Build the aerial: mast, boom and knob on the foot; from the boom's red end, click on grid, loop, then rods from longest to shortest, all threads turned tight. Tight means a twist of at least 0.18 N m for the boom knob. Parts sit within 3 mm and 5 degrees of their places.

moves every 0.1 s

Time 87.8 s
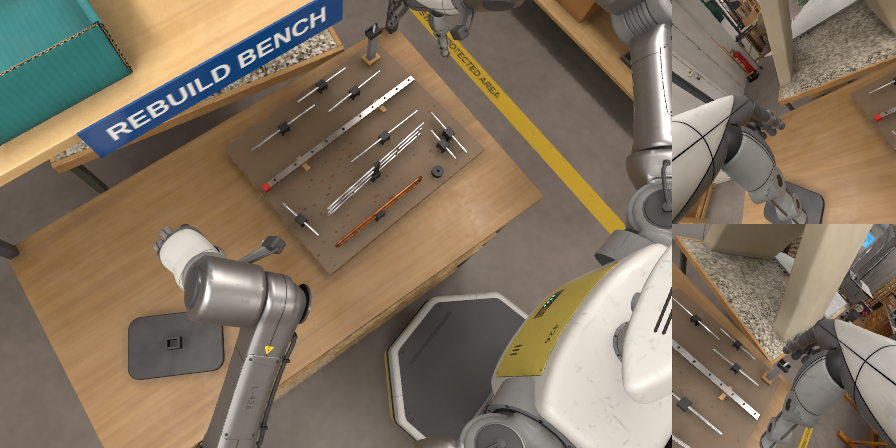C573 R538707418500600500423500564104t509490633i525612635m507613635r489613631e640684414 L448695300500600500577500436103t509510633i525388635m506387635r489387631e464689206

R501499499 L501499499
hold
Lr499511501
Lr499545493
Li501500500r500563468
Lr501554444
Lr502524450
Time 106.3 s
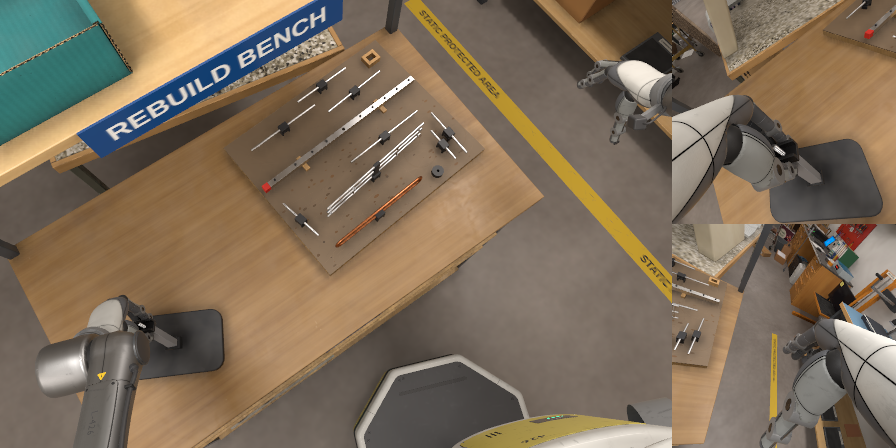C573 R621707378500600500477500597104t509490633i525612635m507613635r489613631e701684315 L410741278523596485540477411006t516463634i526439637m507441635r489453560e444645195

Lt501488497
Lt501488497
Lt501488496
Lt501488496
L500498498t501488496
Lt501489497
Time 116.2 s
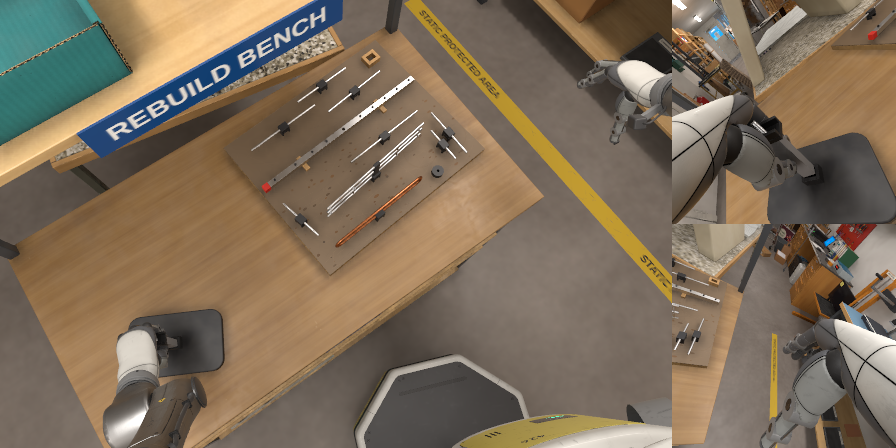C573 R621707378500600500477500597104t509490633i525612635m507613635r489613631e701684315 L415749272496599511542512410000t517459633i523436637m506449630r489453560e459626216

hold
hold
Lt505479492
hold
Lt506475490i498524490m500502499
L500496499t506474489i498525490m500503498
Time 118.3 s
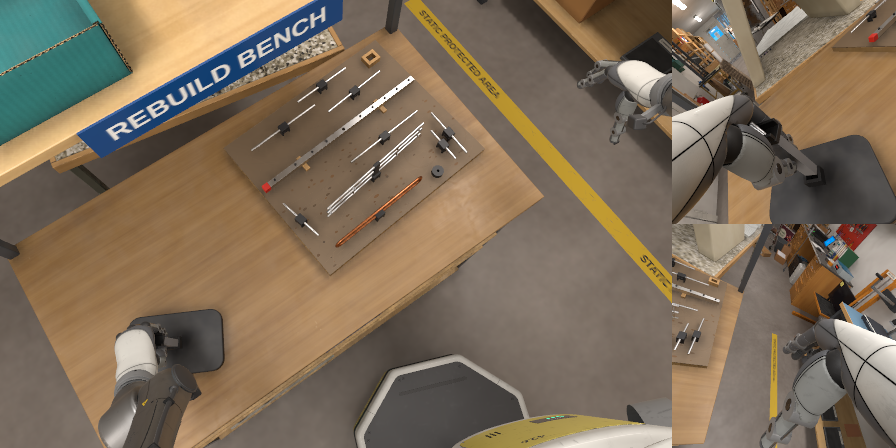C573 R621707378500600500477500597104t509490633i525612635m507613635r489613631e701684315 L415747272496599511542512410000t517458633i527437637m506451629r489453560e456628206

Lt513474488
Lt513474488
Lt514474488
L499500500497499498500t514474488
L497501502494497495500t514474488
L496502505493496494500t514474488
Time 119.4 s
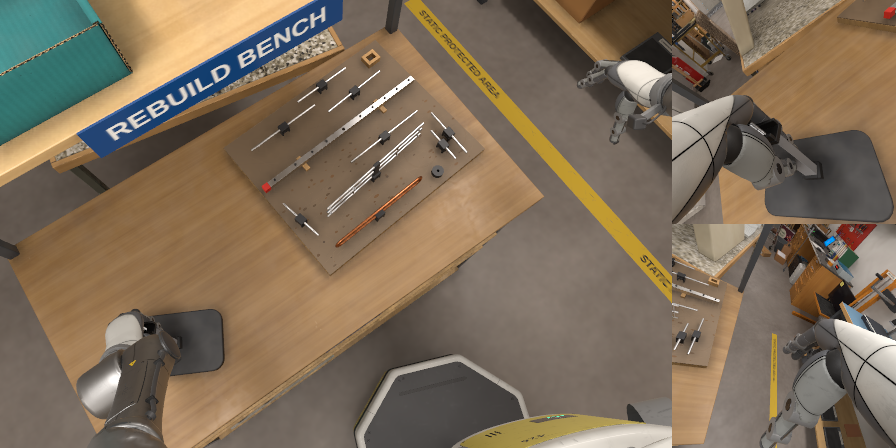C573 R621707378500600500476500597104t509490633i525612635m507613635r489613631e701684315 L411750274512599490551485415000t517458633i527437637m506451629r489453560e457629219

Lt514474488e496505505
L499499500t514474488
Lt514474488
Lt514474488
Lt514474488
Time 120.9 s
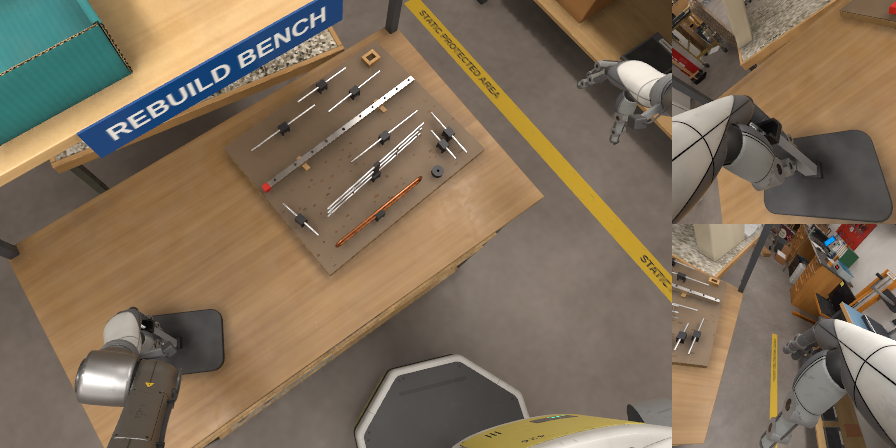C573 R621707378500600500477500597104t509490633i525612635m507613635r489613631e701684315 L411750275514598488552483416000t517459633i527437637m506451629r489453560e453632211

Lt514474488e486517471
Lt514474488e484522468
Lt514474488e484524469
L501499499500500500500t514474488e486524473
Lt514474488e488523477
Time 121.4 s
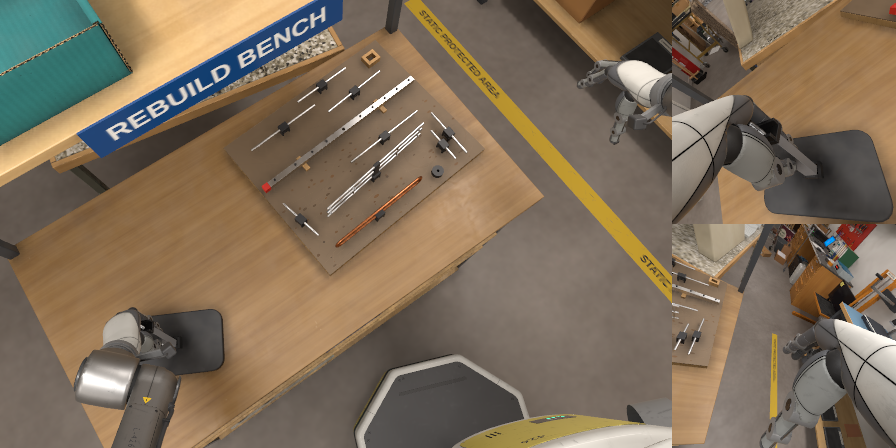C573 R621707378500600500476500597104t509490633i525612635m507613635r489613631e701684315 L411750275514598489552483416000t517459633i527437637m506451629r489453560e446641196

Lt514474488e489522481
L501499500t514474488e491520484
Lt514474488e492519487
Lt514474488e493518490
Lt514474488e494515491
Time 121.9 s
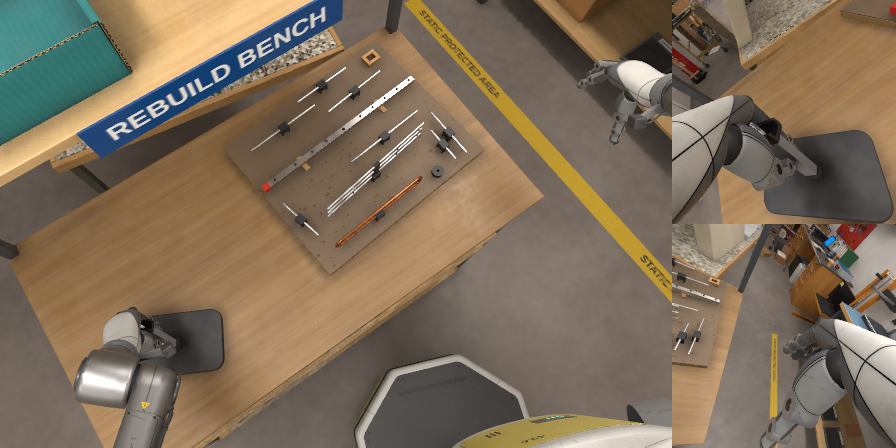C573 R621707378500600500476500597104t509490633i525612635m507613635r489613631e701684315 L411750275514598489552483416000t517459633i527437637m506451629r489453560e443650187

Lt514474488e495515492
Lt514474488e495514493
Lt514474488e496513494
Lt514474488e496512495
Lt514474488e497511496
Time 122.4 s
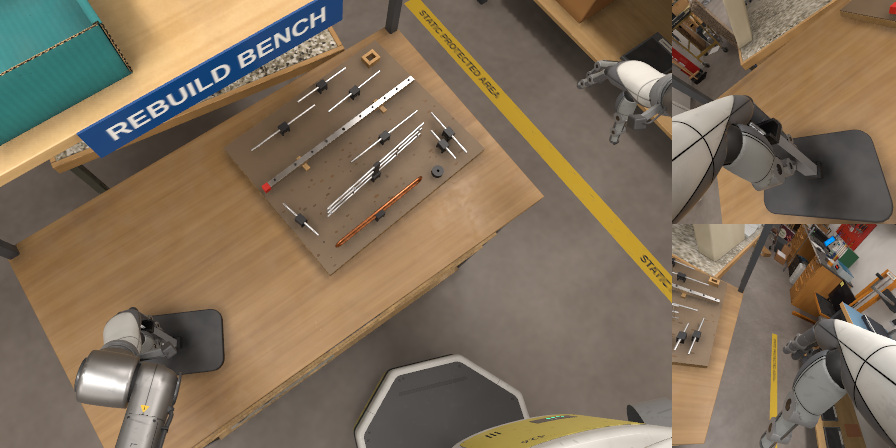C573 R621707378500600500476500597104t509490633i525612635m507613635r489613631e701684315 L411750275514598488552483416000t517459633i527437637m506451629r489453560e441657183

Lt514474488
Lt514474488
Lt514474488
Lt514474488
Lt514474488
L501500500t514474488
L500503500499500500500t514474488
L500505500t514474488
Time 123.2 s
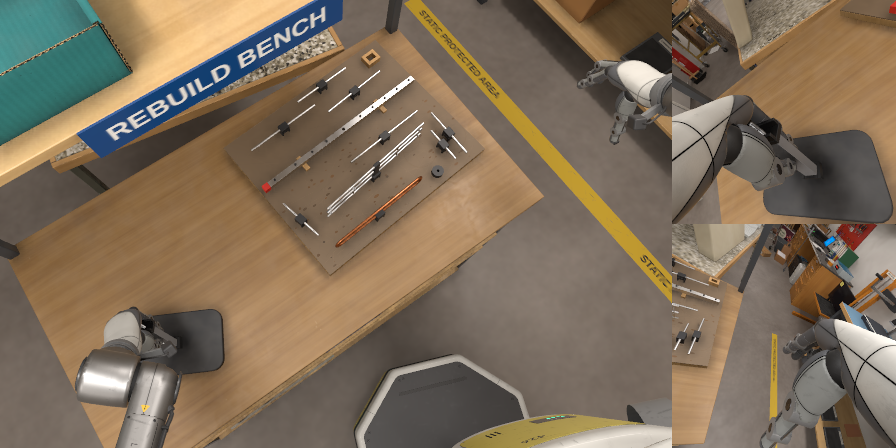C573 R621707378500600500477500597104t509490633i525612635m507613635r489613631e701684315 L411751275514598488552483416000t517459633i527437637m506451629r489453560e440658183

L499504500t514474488
L499503501t514474488
L497501502t514474488
L498501501503499503500t514474488
L502500496508499509500t514474488
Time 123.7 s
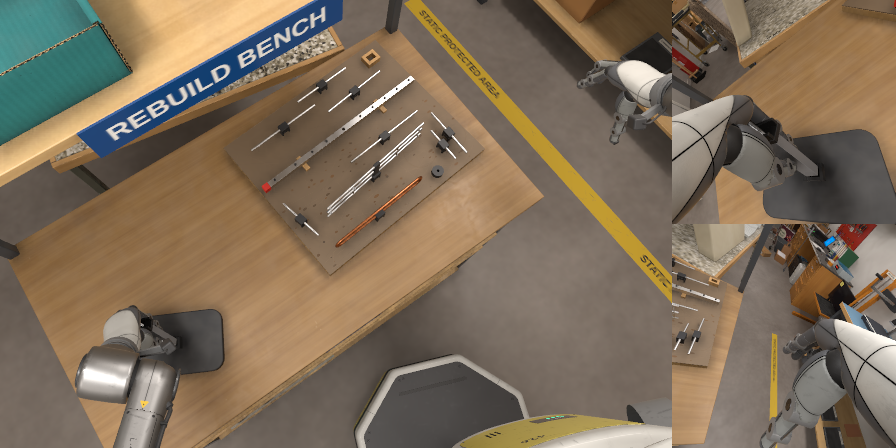C573 R621707378500600500476500597104t509490633i525612635m507613635r489613631e701684315 L409753276513599489552483416000t517459633i527438637m506451629r489453560e439659184

L507501492512500512500t514473488e508498482
L510503490513500513500t514472488
L510505491512500511500t514473488
L508505494508501507500t514473488
L504502497t514473488
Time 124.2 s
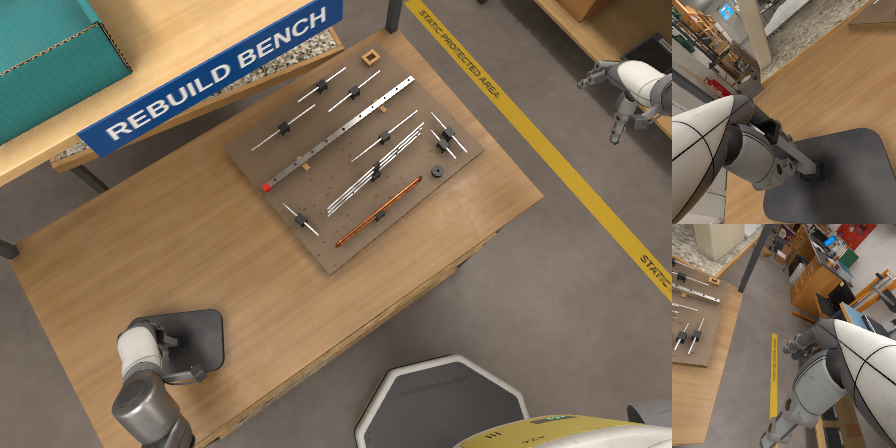C573 R621707378500600500477500597104t509490633i525612635m507613635r489613631e701684315 L412755273494600507553509416000t517459633i527438637m506451629r489453560e443660175

Lt514473488
L501498499501500499500t514473488
Lt514473488
Lt514473488
Lt514473488
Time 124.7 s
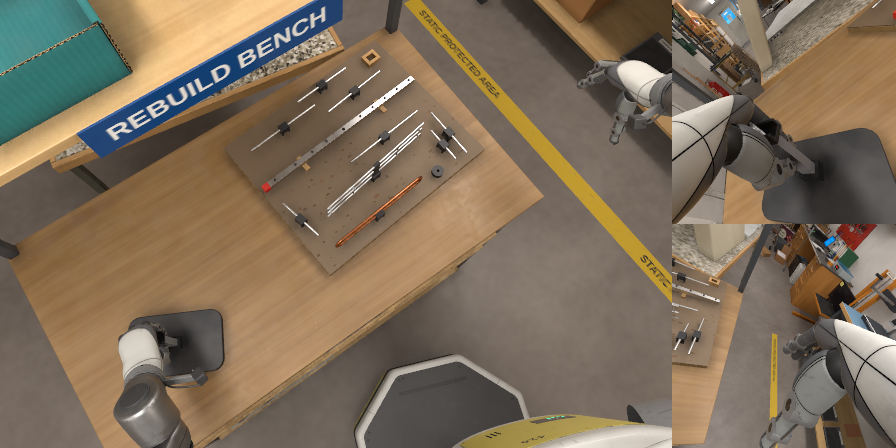C573 R621707378500600500476500597104t509490633i525612635m507613635r489613631e701684315 L412755273494600508553510416000t517459633i527438637m506451629r489453560e443660174

L501502500t514473488
L501506500501500501500t514473488
L501506499t514473488
L501504499t514473488
Lt514473488
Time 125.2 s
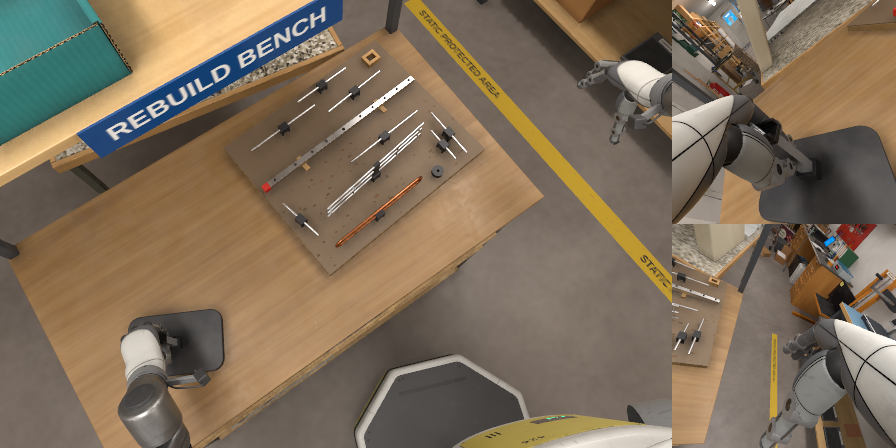C573 R621707378500600500477500597104t509490633i525612635m507613635r489613631e701684315 L413757273493599509553511416000t517459633i527438637m506451629r489453560e443661174

Lt514473488
Lt514473488
Lt514473488
Lt512478491i494522491m500501500
Lt505492497i498509497
Lt500501500i500499500m500499500
hold
Li499499500m500498500
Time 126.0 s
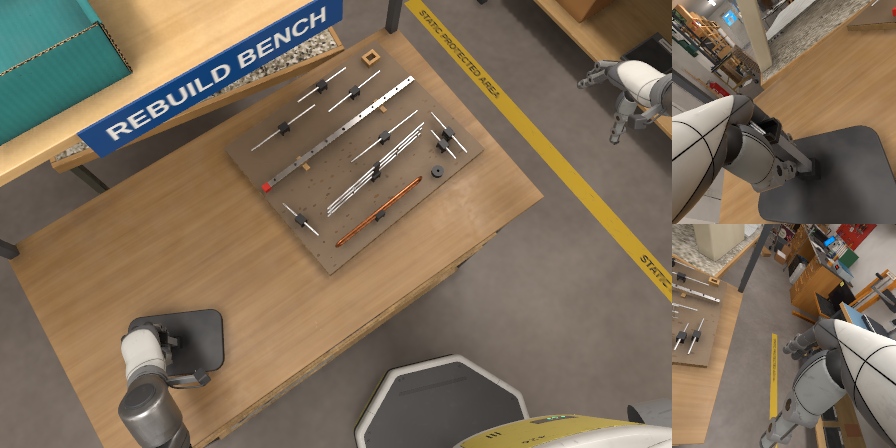C573 R621707378500600500477500597104t509490633i525612635m507613635r489613631e701684315 L413757273493599509553511416001t517461633i528436638m506451629r489453560e443661175

Lt500501500
Lt500502500i499498500m500496501
Lt499506500i500492500m501489503r500501503
Lt498511500i499490498m501484504r500501505
Lt498512500i499491498m501482504r500501506
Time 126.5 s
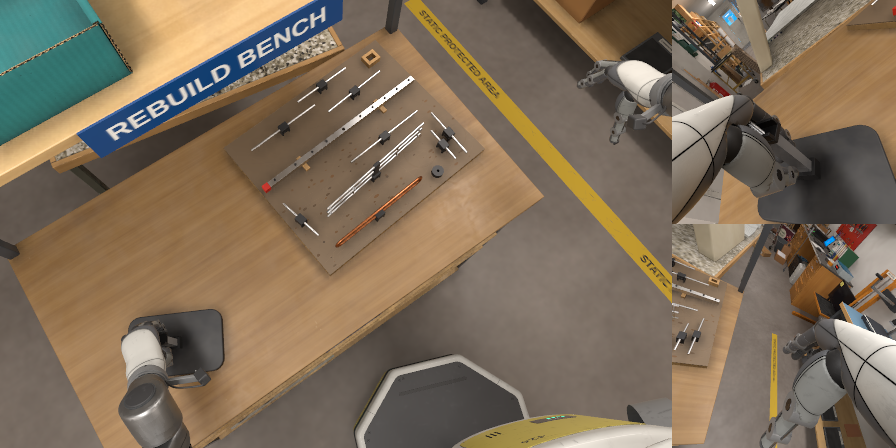C573 R621707378500600500477500597104t509490633i525612635m507613635r489613631e701684315 L413758273493599509553511416021t515469634i526428636m507437633r489454564e442662175

Lt498511500i499492498m500484503r500501506
Lt498510501i500492500m500486502r500501505
Lt499506501i500495500r500502504
Lt500502500
Lm500498500
Lr500500501
hold
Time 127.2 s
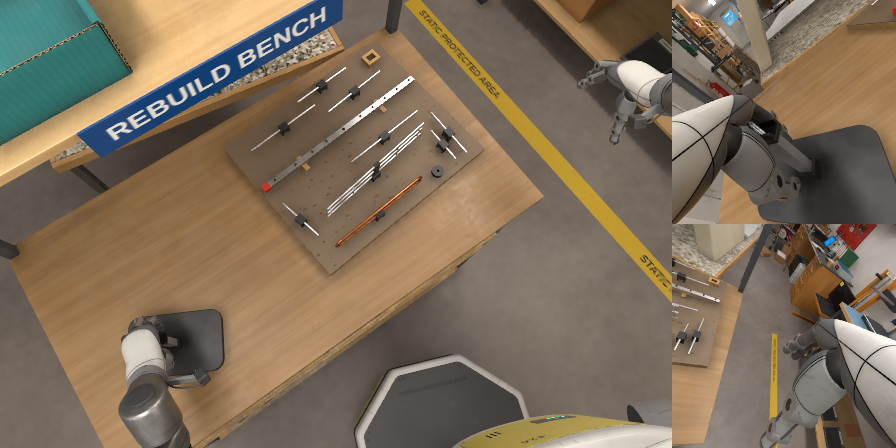C573 R621707378500600500477500597104t509490633i525612635m507613635r489613631e701684315 L413758273493599509553511416043t514479634i526419635m507419635r489457571e442662175

hold
hold
Le499505499
Le499509496
Le499513495
Le500513493
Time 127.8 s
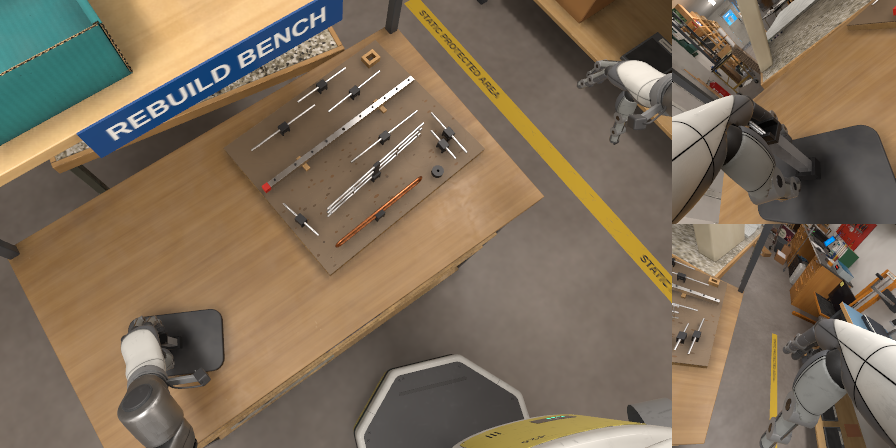C573 R621707378500600500476500597104t509490633i525612635m507613635r489613631e701684315 L412758273493599509553511416043t514479634i526419635m507419635r489456571e442665172

Le500513493
Le500514493
Le500516493
Le500517494
Le501519492
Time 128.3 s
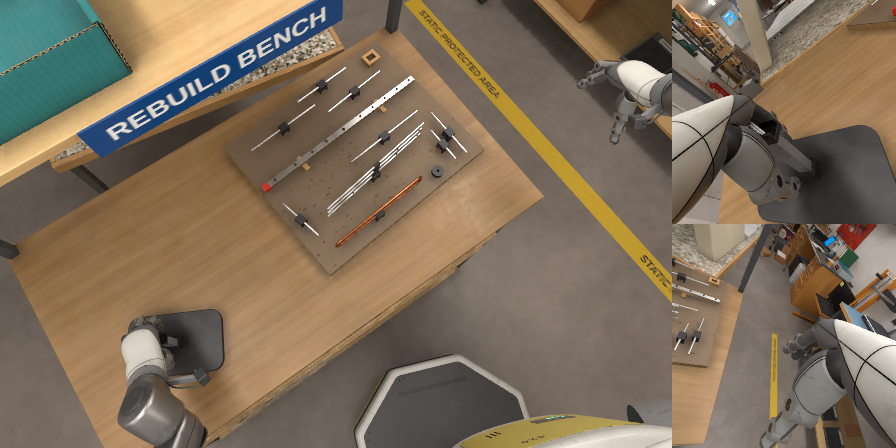C573 R621707378500600500476500597104t509490633i525612635m507613635r489613631e701684315 L413758273493599509553511416043t514479634i526419635m507419635r489456571e443672168

Le501520493
Le501519494
hold
hold
hold
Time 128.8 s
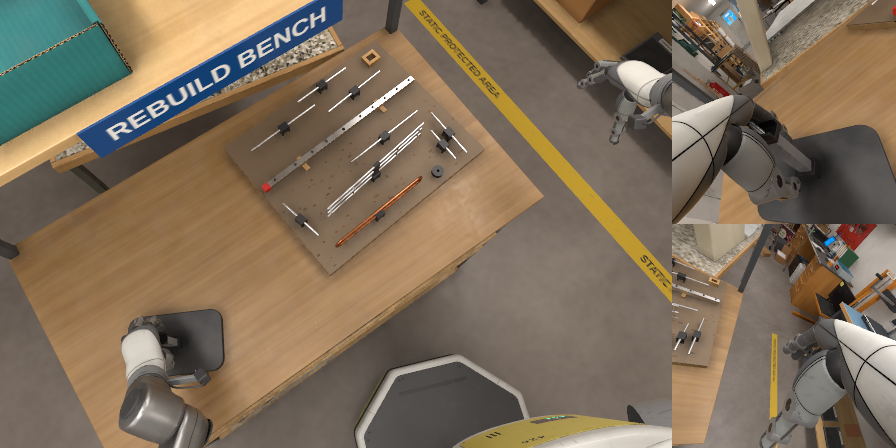C573 R621707378500600500477500597104t509490633i525612635m507613635r489613631e701684315 L413758273493599509553511416043t514479634i526419635m507419635r489456571e444679165

L501495500499505500500
L501492501497511499500e497477511
L501490501496514498500e497469514
L501489502497515498500e498469515
L501488502497516499500
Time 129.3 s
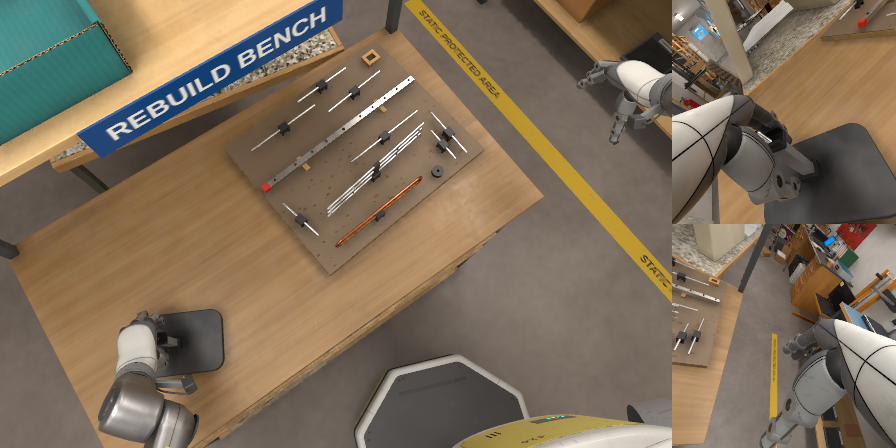C573 R621707378500600500477500597104t509490633i525612635m507613635r489613631e701684315 L413754274497600505534506406043t514479634i526419635m507419635r489456571e443669169

L501487502496516499500
L501484502496515499500
L503480502497513498500
L505476501498509499500
L505475500
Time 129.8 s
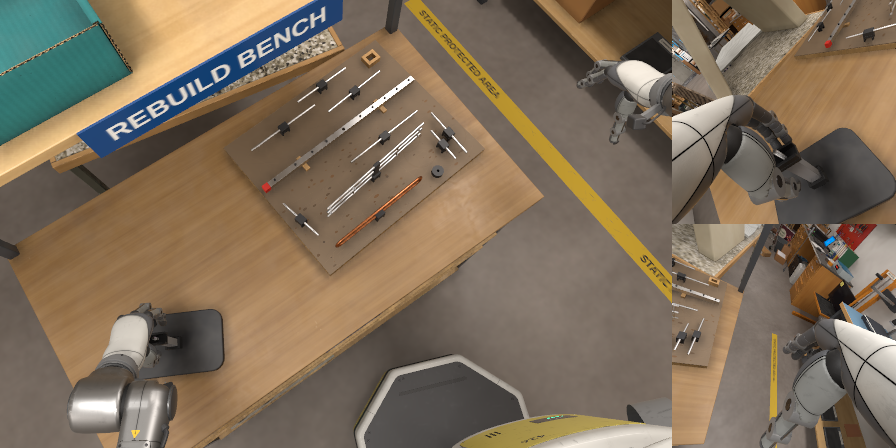C573 R621707378500600500477500597104t509490633i525612635m507613635r489613631e701684315 L414744275499600501513501401043t514479634i526419635m507419635r489456571e444663172

L503483499
hold
hold
hold
hold
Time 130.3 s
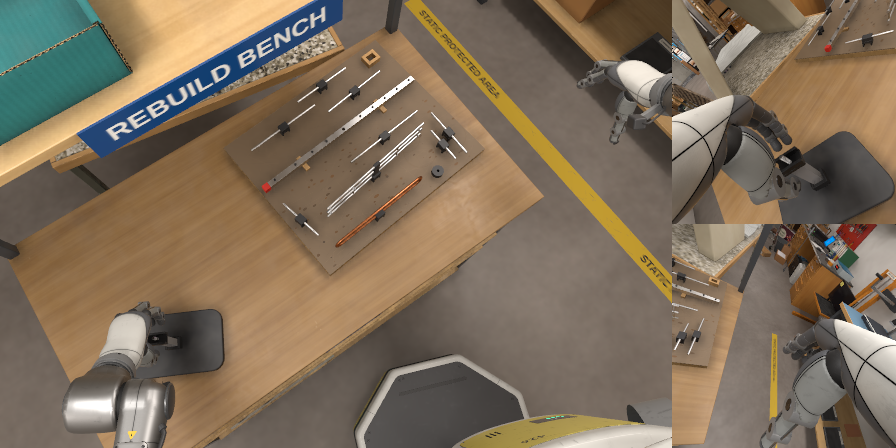C573 R621707378500600500477500597104t509490633i525612635m507613635r489613631e701684315 L414742275499600500513500401043t514479634i526419635m507419635r489456571e444663171

L501498500500500499500t500499500i500502500m500502500
L500498501499500498500t501496500i500505500m500505500
L500498501i500505500
Lt501496500i500505500m500505500
Lt500497500i500505500m500505500
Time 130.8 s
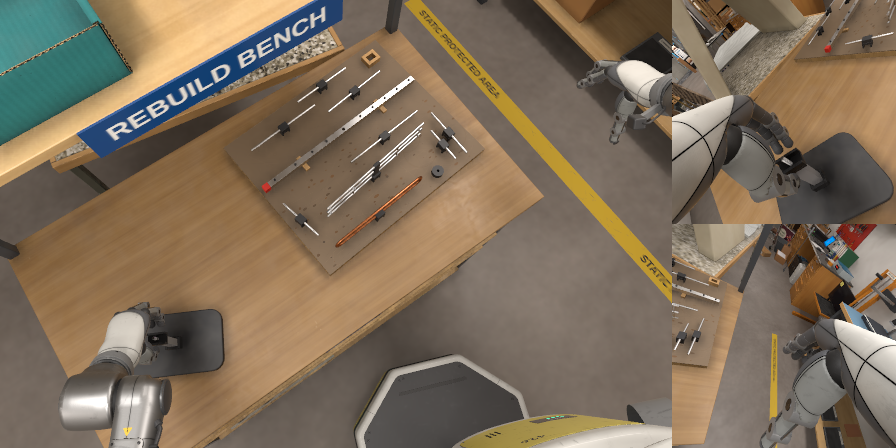C573 R621707378500600500477500597104t509490633i525612635m507613635r489613631e701684315 L414742275501600499513499401033t514475634i526425635m507425635r489456571e444663171

Lt500497500i500505500m500505500
Lt500497500i500505500m500505500
Lt501497500i500505500m500505500
Lt501497500i500505500m500505500
Lt501496500i500505500m500505500
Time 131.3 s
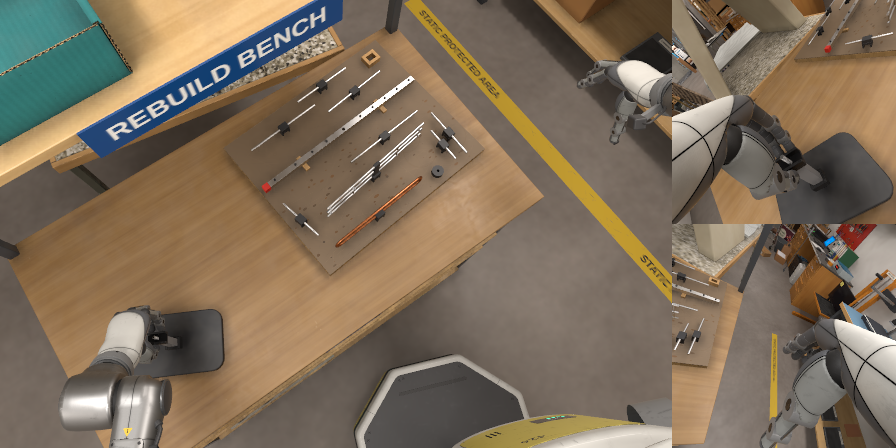C573 R621707378500600500477500597104t509490633i525612635m507613635r489613631e701684315 L414741275501600499513499401021t515471634i526433636m507433635r489456571e444663171

Li500506500m500505500
Lt500499500i500502500m500501500
Lt501488497i499505498m499505497r500500498
Lt502477493i498509496m499509495r500500497
Lt503471490i497513495m499512494r500500497
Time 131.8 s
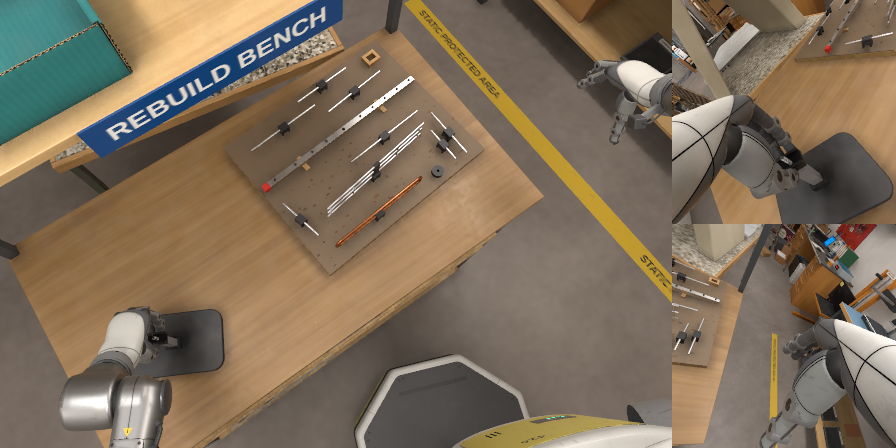C573 R621707378500600500477500597104t509490633i525612635m507613635r489613631e701684315 L414742275501600499513499401017t515469634i526436635m507435635r489456569e444663171

Lt503473491r500500497
Lt503472490i498514494m499513494r500500497
Lt502473490r500500497
Lt502473490r500499497
L501499499501500501500t502473490i497514495r500499497
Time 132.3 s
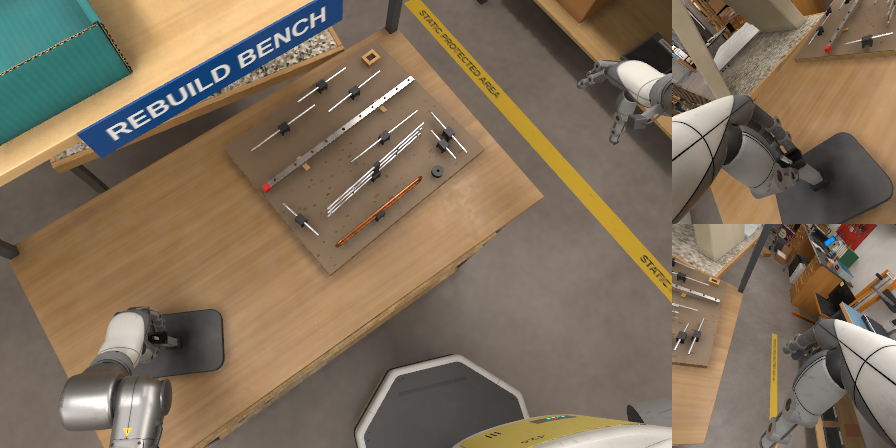C573 R621707378500600500477500597104t509490633i525612635m507613635r489613631e701684315 L414742275501600499513499401017t515469634i526436635m507435635r489456564e444663171

L502499499t502473490r500499497
L502502499t502473490r500499497
L501505499t502473491
L501509499t502473491r500499498
L501511498t502473491r500499499
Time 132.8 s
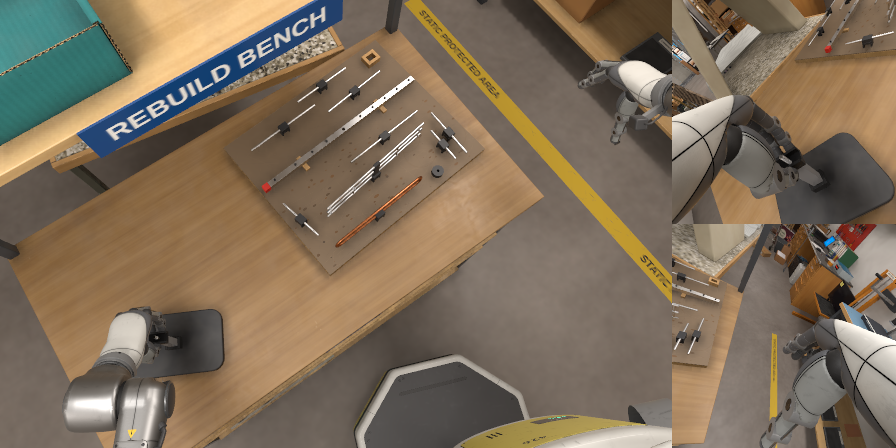C573 R622707378500600500477500597104t509490633i525612635m507613635r489613631e701684315 L414742275500600501513501401017t515469634i526436635m506436634r489454561e444663171

L501511498t503473490
L500508498t503473490
L500504498t503472490
L501499498t503472490
L501496499t503472490
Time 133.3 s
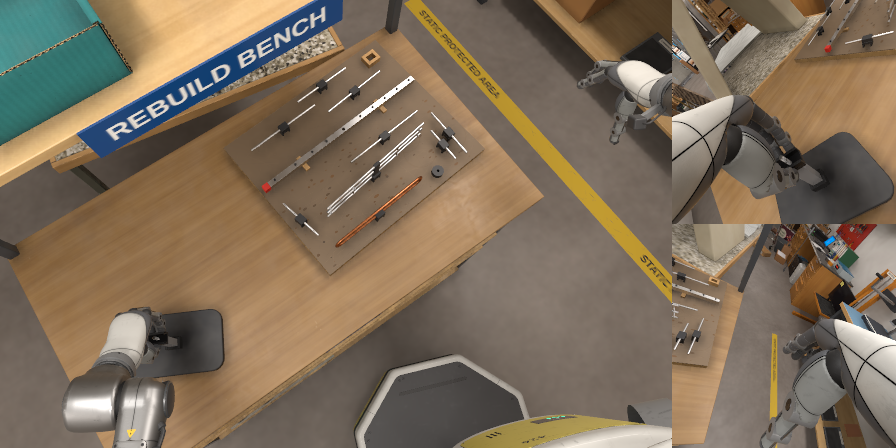C573 R621707378500600500477500597104t509490633i525612635m507613635r489613631e701684315 L414742275500600500513500401017t515469634i526436635m506436634r489454560e444663171

L501494499t503472490
L501494499t503472490
Lt503472490
Lt503472490
Lt503472490
Lt502481494i498509497m500509496
L502497499t500496499i500502499m500502499
L502499499t500501500i500499500m500499500
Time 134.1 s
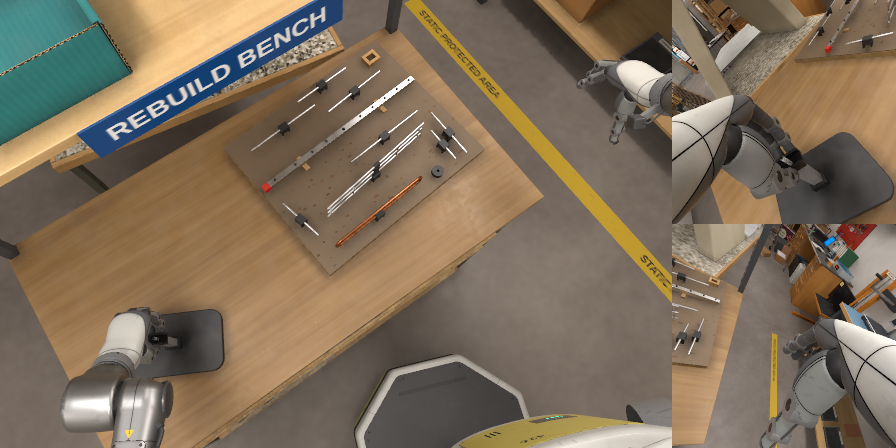C573 R621707378500600500477500597104t509490633i525612635m507613635r489613631e701684315 L414742275500600500513500401018t515470634i525436635m507436635r489454560e444663171

hold
L501498499i500499500m500499500
L501495499t500500499i500499500m500499500
L501491499t500503500i500496500m500496500
L501486499t499506500i500491500m500491500r500502504
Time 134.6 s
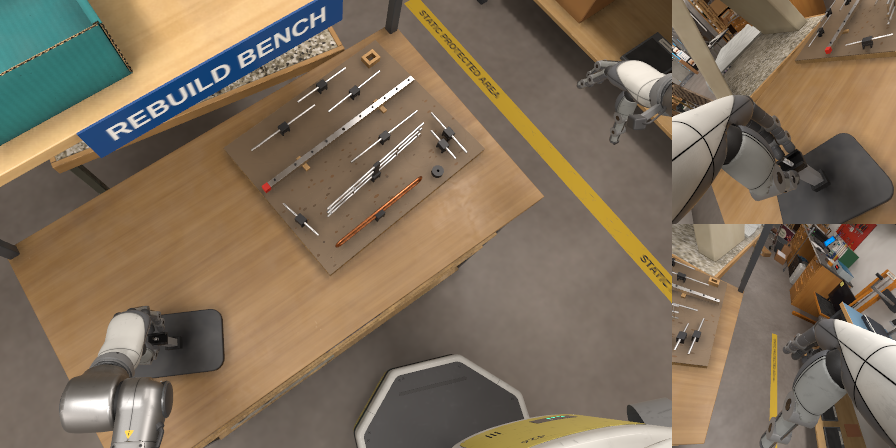C573 R621707378500600500477500597104t509490633i525612635m507613635r489613631e701684315 L414740275500600500513500401023t515472634i526433635m507433635r489454560e444663171

L501481499t499505500r500503507
L501477499t500501500r500503507e501504496
L502473500t500498500i500498500m500498500r500501506
L504471504500499500500r500500504
L508473510
